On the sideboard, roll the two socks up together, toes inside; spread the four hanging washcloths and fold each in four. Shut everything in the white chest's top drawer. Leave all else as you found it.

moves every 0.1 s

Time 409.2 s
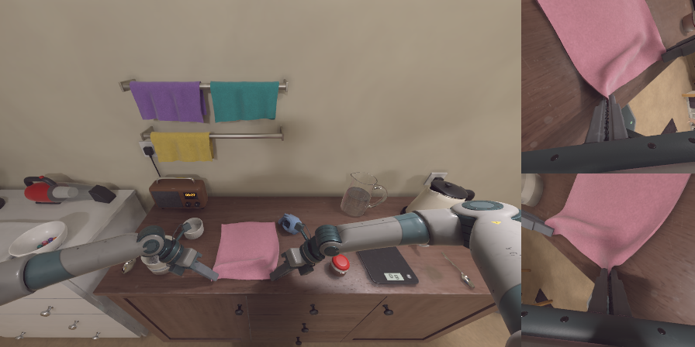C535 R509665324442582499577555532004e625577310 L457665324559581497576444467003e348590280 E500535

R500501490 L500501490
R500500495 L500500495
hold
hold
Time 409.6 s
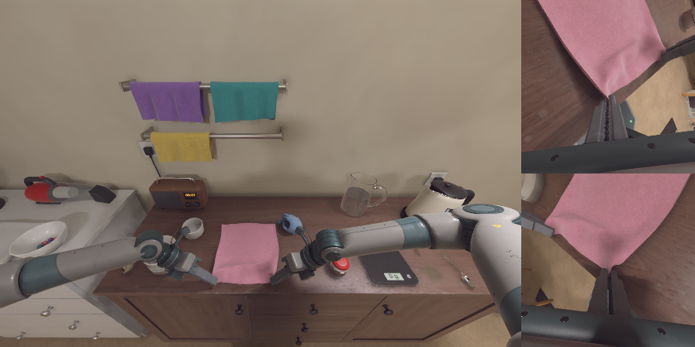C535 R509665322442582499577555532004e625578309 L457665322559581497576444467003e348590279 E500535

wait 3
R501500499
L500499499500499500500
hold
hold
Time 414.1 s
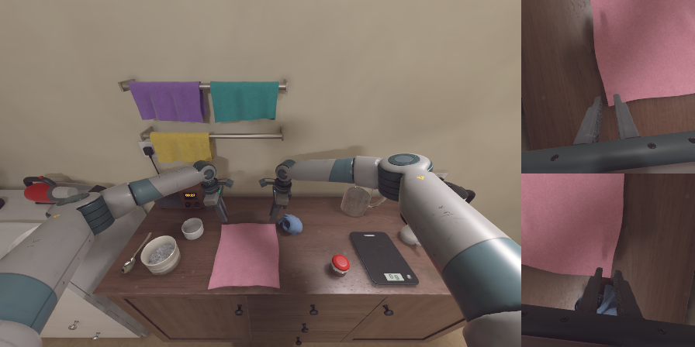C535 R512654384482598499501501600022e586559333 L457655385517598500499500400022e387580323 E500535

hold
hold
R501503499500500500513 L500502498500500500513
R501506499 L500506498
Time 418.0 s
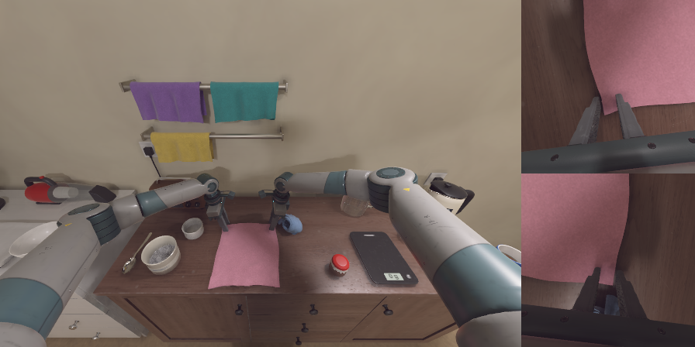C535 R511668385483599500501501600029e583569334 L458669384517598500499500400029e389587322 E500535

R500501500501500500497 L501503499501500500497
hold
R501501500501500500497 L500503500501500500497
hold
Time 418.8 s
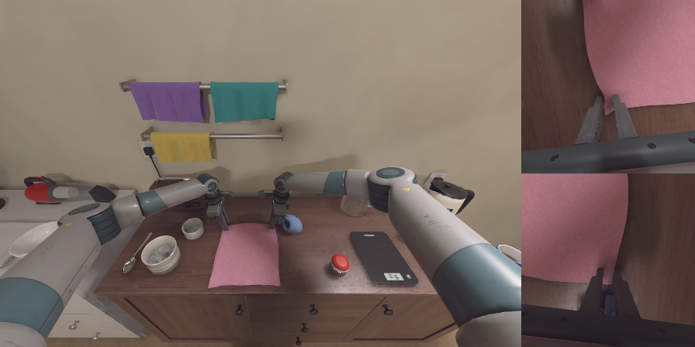C535 R511668385483599500501501600018e582569334 L458669383517598499499499400019e389587322 E500535

R501502499501500500497 L500502500501500500497
L500503499
R501501500501501500497 L500503499501500500497
hold
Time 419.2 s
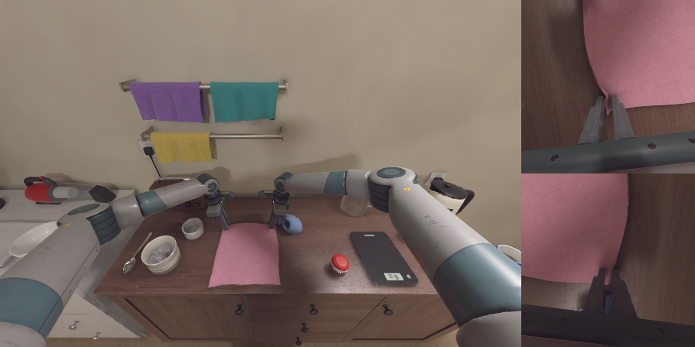C535 R511668385483599500501500600012e583568334 L458669383517598500499500400014e389587322 E500535

R501501500500500500497 L500503500501499500497
hold
R501502499500500500497 L500503500500500500497
hold
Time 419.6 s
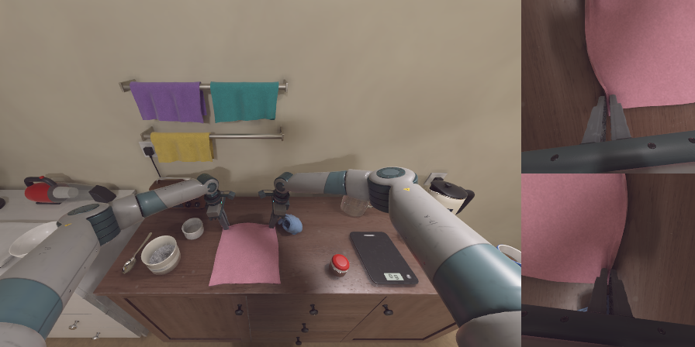C535 R511668385483599500501500600005e583569334 L458669383518598500499500400008e389588322 E500535

L500503500500500500497
hold
R501501500 L500504499
hold
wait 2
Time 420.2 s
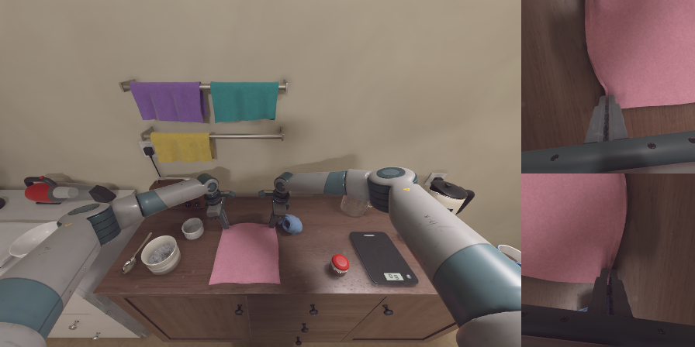C535 R511668385483599500501500600005e583569334 L458668384518598500499500400004e389588322 E500535

R501497497501500500497 L500499497501500500500
R501493493502500501500 L500495494502500500500
R501487490 L500489489503500500497
R501482486503500501506 L500483486504500499500
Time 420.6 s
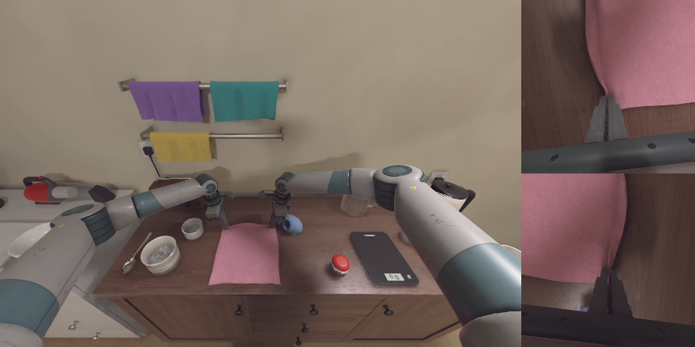C535 R511666382482598502501498600004e585567332 L458666381518598502499502400003e387587320 E500535

R501479484504500501500 L500479484504501499500
R501480483505499501500 L499480483504500499506
R501482483504499501500 L500482483504500499500
R501483483504500501500 L500483483505500499500
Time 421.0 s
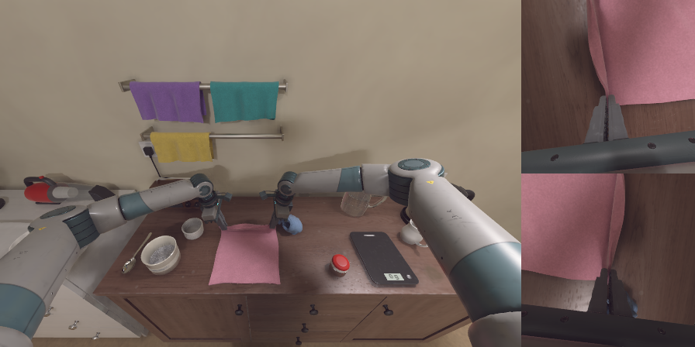C535 R511659376481598508501492600004e592561331 L458660375519598508499508400003e380585317 E500535

R501483482504500501500 L500483483505501499500
R501483481505500502500e513487496 L500483482505500498500
R501484480506500502500 L500484481505500498500
R501487479506500501500 L500486479506500498500
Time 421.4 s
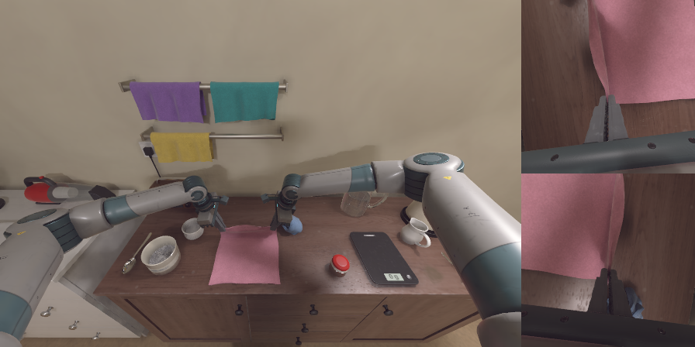C535 R511654370479597515501485599004e597556330 L458654369521597514499515401003e373583313 E500535

R501489479506499501500 L500489479507501499500
R501491478507499501500 L500491478507501499500
R501491478507499502500 L500491478507500499500
R501491478508500502500 L500491478507500499500
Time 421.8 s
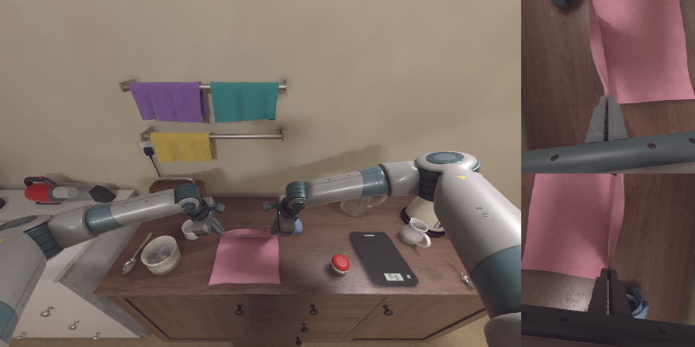C535 R511650362477595523501477597004e602554327 L457651361523595523499524403003e367583308 E500535

R501492478507500502500 L500492477507500499500
R501494477508500501500 L500494477507501499500
R501497477508499501500e508506496 L500497477508501498500
R501500477509499501500e505509497 L499501478509501499500
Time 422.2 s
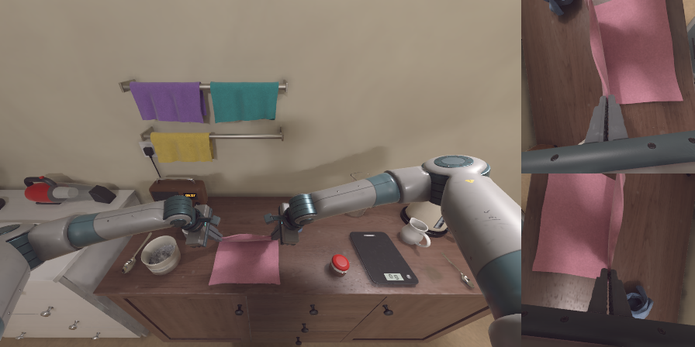C535 R511648355476592532501467594004e606556326 L457649354525591532499533406003e362584302 E500535

R501503477509499501500 L500503478509501499500e489508485
R501505477509500501500 L500504478509500499500
R501505478509500501500 L500505478509500499500
R501506478509500501500 L500506478509500499500
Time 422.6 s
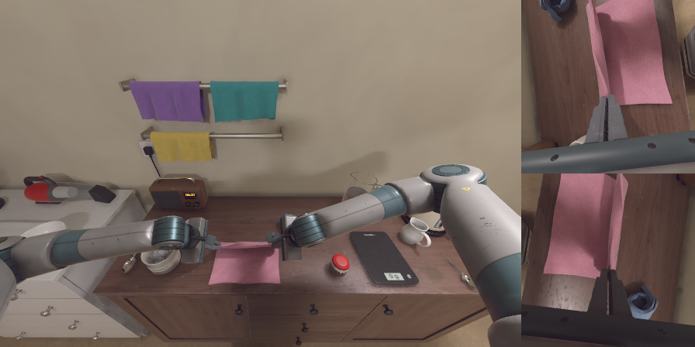C535 R511650347474587542501457590004e608561324 L457650346527587542499544410003e358587296 E500535

R501506478509499501500 L500506478509501499500
R501508478509499501500 L500507479509501499500
R501510479508499502500 L499509480508501499500
R501512481507500502500 L500512481507501499500
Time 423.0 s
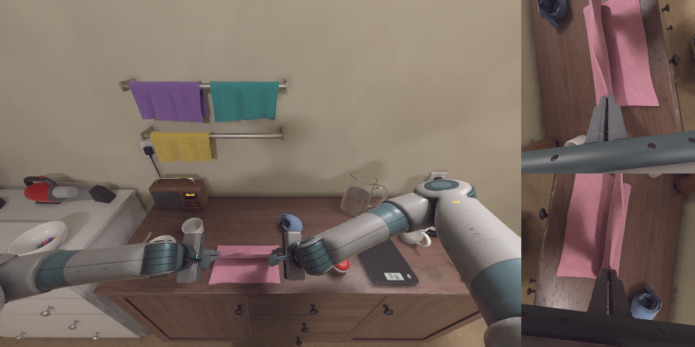C535 R511653339472582550501448585004e609571323 L457653339529582550499553415003e355592290 E500535

R502513482507500501500 L500514482507501499500
R501514482507500501500 L500514482507500499500
R501514482507499501500 L499514482507500499500
R501514482507499501500 L499514482507500499500
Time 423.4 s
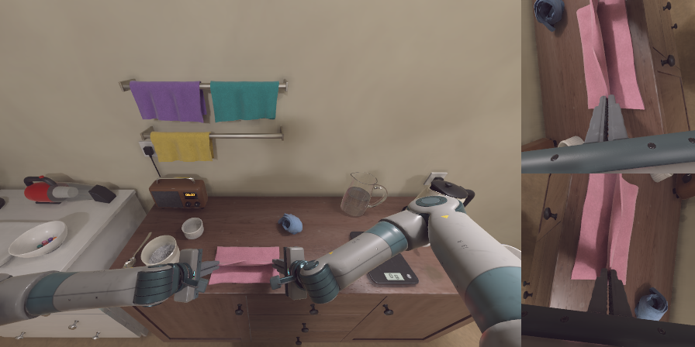C535 R511658333470577557501441581004e609582320 L457659333530577557500559420003e353598282 E500535

R502516482506499500500e496525493 L499516483506501500500
R502517484505500500500 L499517484505501500500
R501515487504500500500 L499515487
R501511490 L499511491502500500500
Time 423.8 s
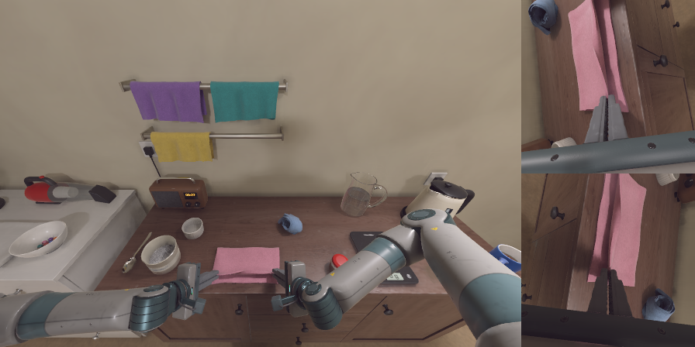C535 R511664328470573561501436577004e607591318 L457664328532573560499564423003e352603276 E500535

R502506494 L499506495
hold
hold
hold
R502497500500500500522 L499497499500500501523
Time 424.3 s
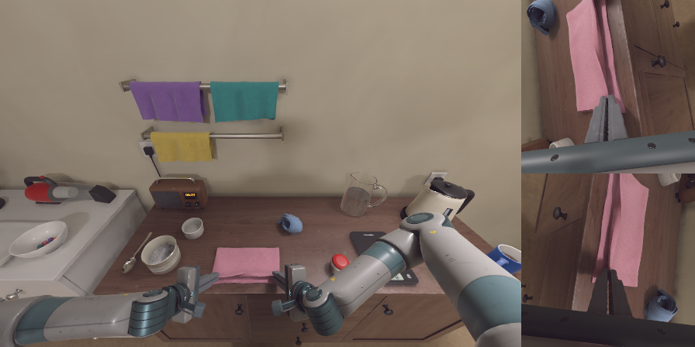C535 R511665327469573561501436577004e607593317 L457665327532573561499564423003e352604274 E500535

R502494500 L499495499
R501494500 L500495500
L500499499500500500500
hold
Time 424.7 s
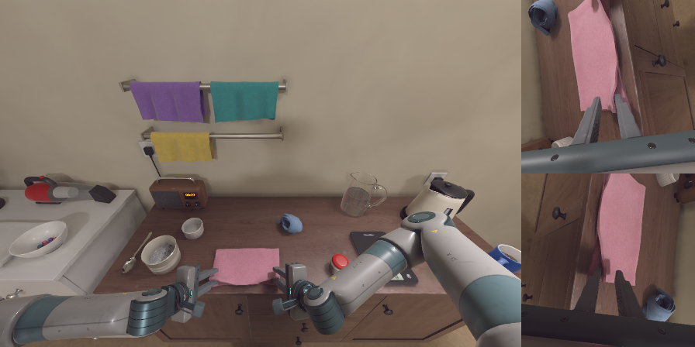C535 R512664327469573561501436577026e608592317 L456664327532573561499564424026e352603275 E500535

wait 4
L501500500
hold
L501500500
hold
hold
R501498496 L501499496
R500497492 L501497493
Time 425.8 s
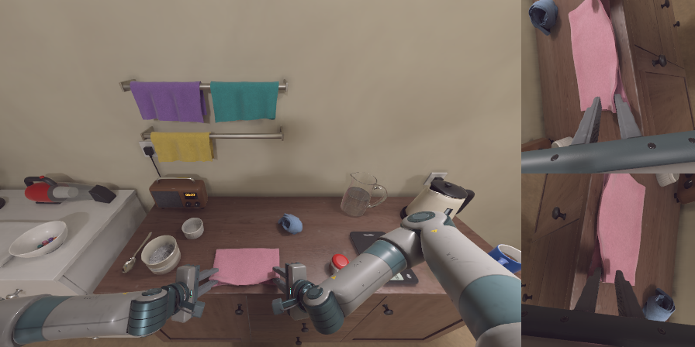C535 R512663327469573561501436577026e608592317 L457664327532573561499565424026e352604274 E500535

R500495487 L501496488
R500493484501500500500 L501496486
R502491485e497502501 L501497489
R504489487
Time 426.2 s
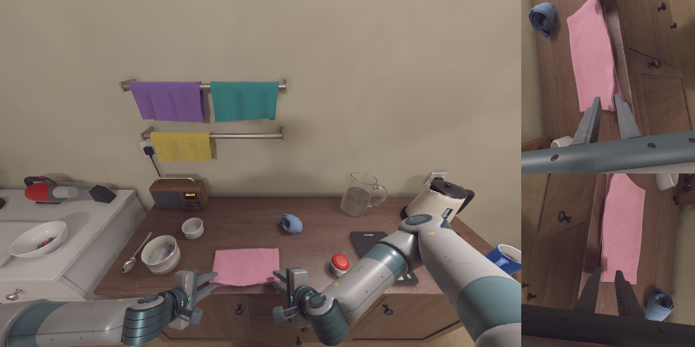C535 R512661322469573562501436576026e607594316 L457663323532573561499565424026e352604273 E500535

R503491493
hold
hold
hold
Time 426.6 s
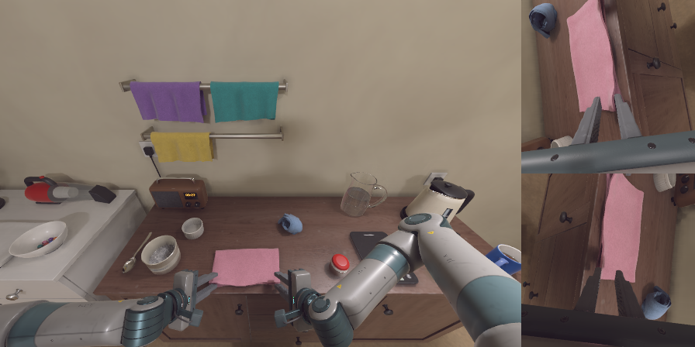C535 R512659321470573562501435576026e606594317 L457663323532573561499564424026e352604273 E500535

B496500500
B484500500
R501499497 B472500500
B468500501
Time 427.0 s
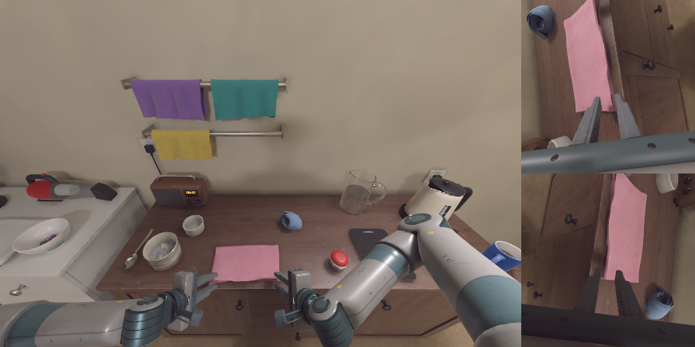C535 R512660319470573561501436577026e606594314 L457663321532573561499564423026e352604270 E500535

B476500501
hold
hold
hold
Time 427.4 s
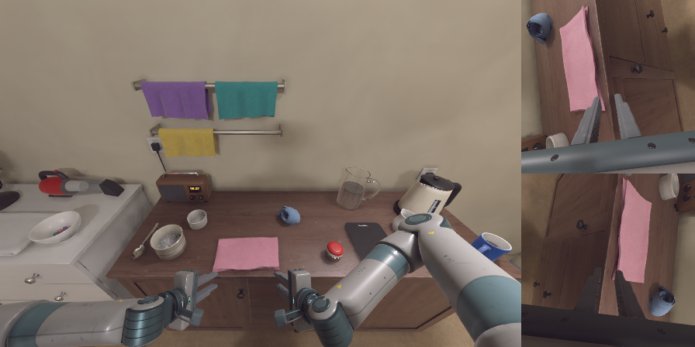C534 R512659322470572562501435576026e607594318 L457663324532572561499565424026e352605274 E500535

hold
hold
hold
hold
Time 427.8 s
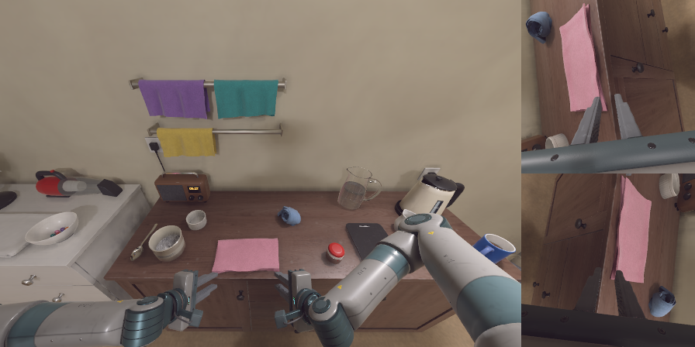C535 R512659321470572562501435576026e607594317 L457663323532573561499565424026e352604273 E500535

hold
hold
hold
hold
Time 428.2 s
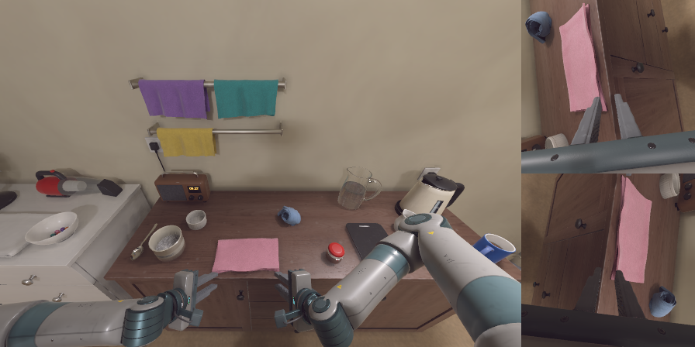C535 R512659321470573562501435576026e607594316 L457663323532573561499564424026e352604273 E500535

R505494504498500501504 L501496502498500500512
R510489512495499502500 L501493506496500501500
R517481521492498502500 L502493506496500501500
R520478524490498503500
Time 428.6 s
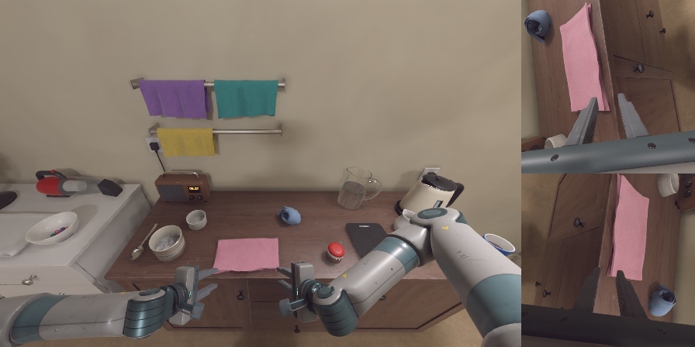C535 R515656324468575558501439579030e613586316 L457662324531575558499562421038e352603276 E500535

R516481517492498503500 L501498500
hold
hold
hold
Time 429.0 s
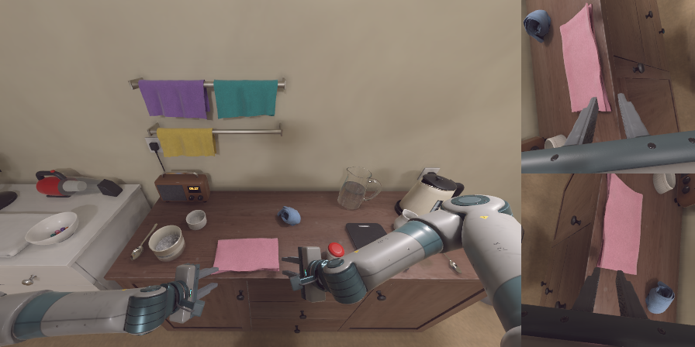C535 R519652329465578552501445584030e621575314 L457661325531575558498561421038e352603276 E500535

hold
R505493506500501501500 L501497504499499500500
R509486513500502502500e513481495 L503494509498499500500
R515477521499502504500e522469488 L504491515497500500500
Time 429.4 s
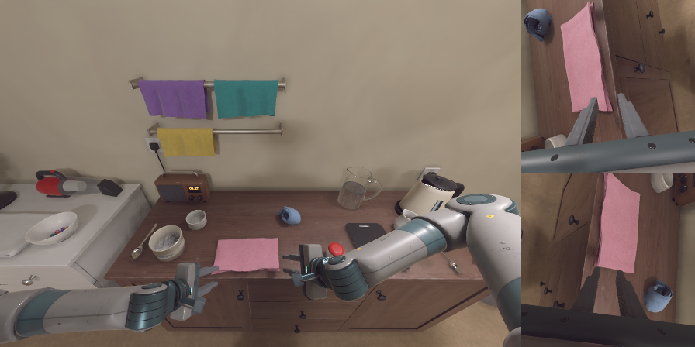C535 R521650331465578552503445584030e624572312 L457660326531576557499560420038e353602278 E500535

R518472526499503505500 L506489520496500500500
R521467530499503505500 L507488522495500499500
R520466530499503505500 L508488521495499499500
R517466529499503506500 L509490517493495500500
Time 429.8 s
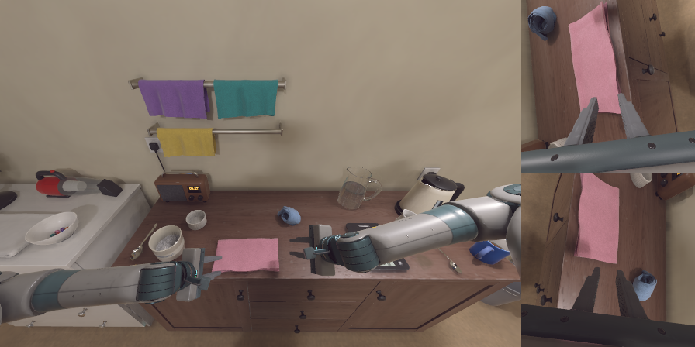C535 R527639341462576552509447584030e633560306 L459657334531579553500556417038e355599285 E500535

R512467526498504508500 L511492512491490500500
R510466525498505509500 L513494510490486500500
R510464526498506509500e512476485 L514495508489484500500
R509462527498506509500e512475486 L515495508488483500500
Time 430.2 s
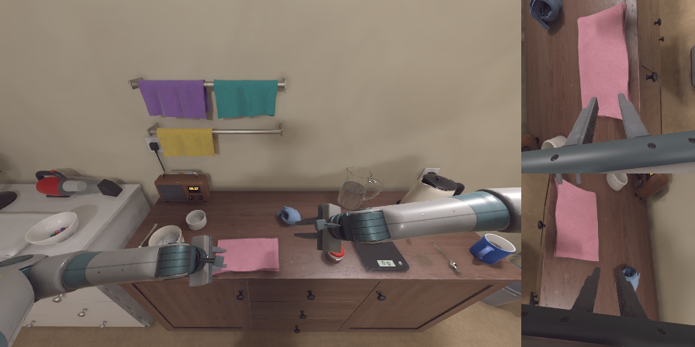C535 R532627351457573553519450585030e639551299 L464655338524585547513545412038e364600295 E500535

R509461527498506510500e508476487 L516494508488482500500
R509461527498506510500 L516494508488482500500
R509461527498505510500 L517494507487483500500
R508460527498505509500 L517494507487483500500
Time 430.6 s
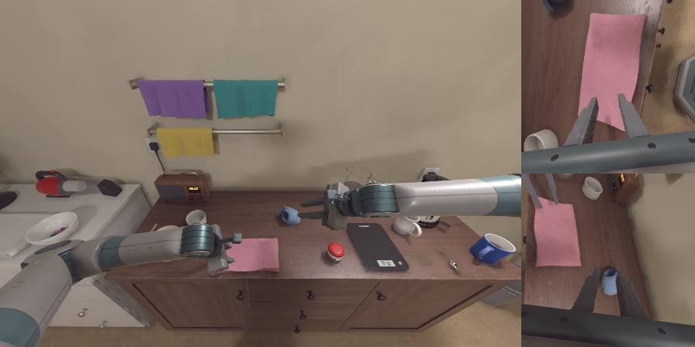C535 R535613361452569554531456584030e643542294 L470653341515592537533531411038e376603306 E500535

R508460528498506509500 L517494506488483500500
R508460528499506509500 L517494506488482500500e532500523
R508460528499506510500 L517494507488482500500
R506460528498505510500 L518495506488483500500
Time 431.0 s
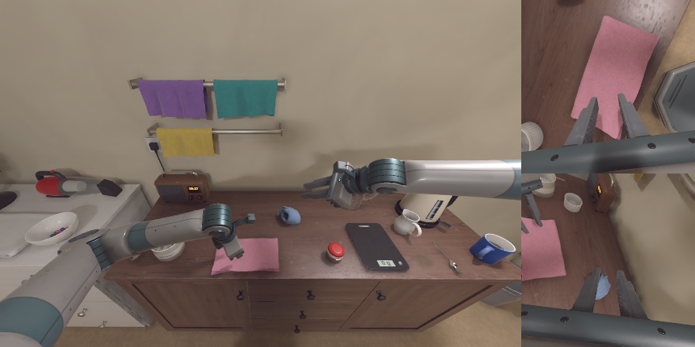C535 R538599372448565556542462582030e644536290 L476651344508597525552517416038e389603314 E500535

R503459528498505510500e495482501 L519496505488483500500e531494520
R498458529498505509500e492481506 L520498504491482499500e527490519
R494458529498506509500e489483509 L521500504494481499500e526492516
R490459529498506509500e487485513 L522502503496481499500e526494514
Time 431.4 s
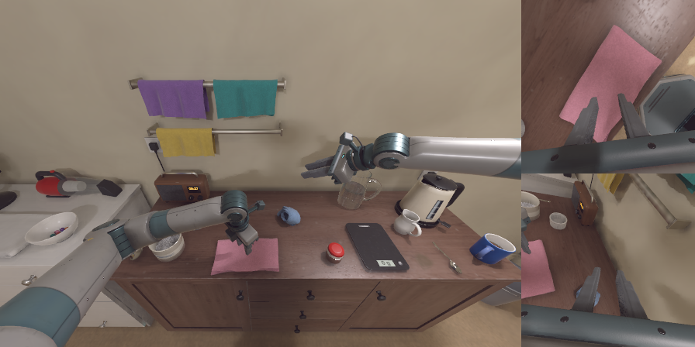C535 R539585382445560558551470581030e642530291 L483651345504599514570507429038e399601321 E500535

R488458529499506509500 L523503503497482499500e526493514
R486458529499505508500 L523504503497482500500e527496512
R486459528499505508500 L523504502497482500500e528501509
R485458528498505509500 L524505502497482499500e527499508
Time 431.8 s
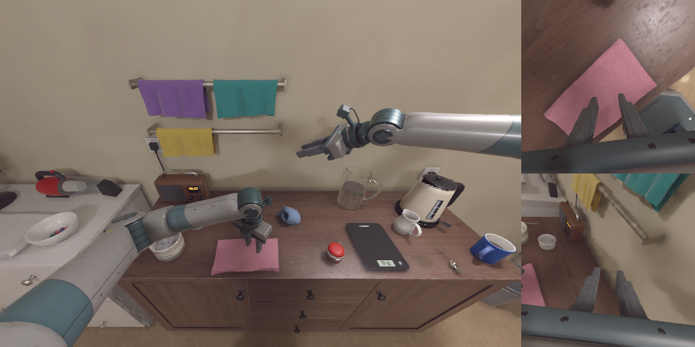C535 R535570393442555560559478577030e636524296 L492652347501600510584504447038e409599325 E500535

R486459528498505509500 L523505502497482499500e525495509
R486458529499505509500 L523504502497482499500e525496508
R486459529499506508500 L523504502497482499500
R486458529499506508500 L524504502497482500500
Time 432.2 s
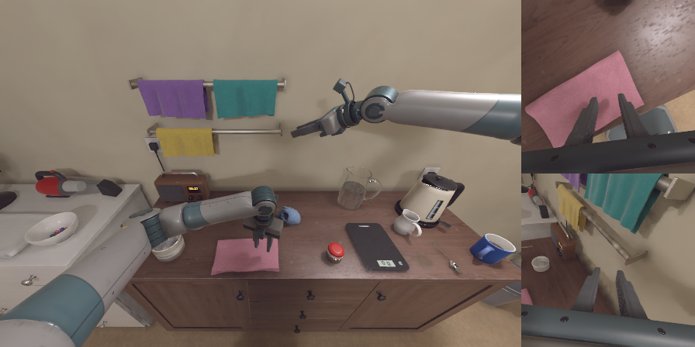C535 R530555404440550562566487574030e630520301 L501654348500600506594502467038e418598327 E500535

R486458529499506508500 L523505502497482500500
R486458528499505509500 L524504502497482499500
R486460527498505509500e476492517 L523504502497483499500
R489467523499504507500 L519503501498486499500
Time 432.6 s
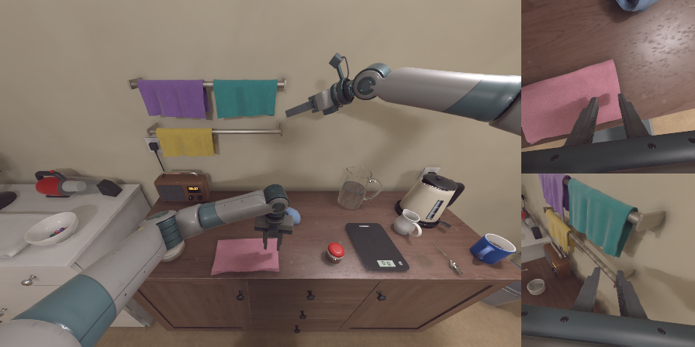C535 R526541415439545565572496570030e622517307 L510656349499600501599501489038e429601327 E500535

R491474517500503505500 L513502500499489500500
R494485508500502503500 L507501500
R497493502
hold
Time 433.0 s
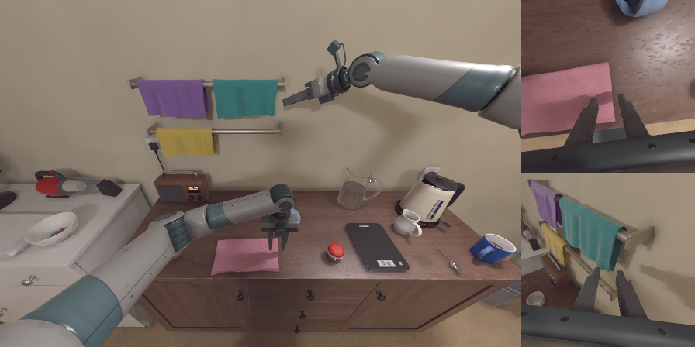C535 R524534420439543566574500568030e618516309 L514657349499600500600501499038e433602327 E500535

L499499499500500499500
hold
hold
L499499499500500500500
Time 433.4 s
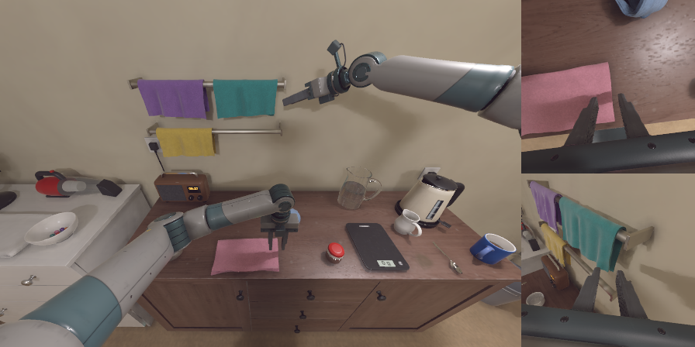C535 R524534420439543567574500567030e618516309 L514657349500600500600500499038e433602327 E500535

R497498498 L498499499
hold
R496498498 L498498499
hold
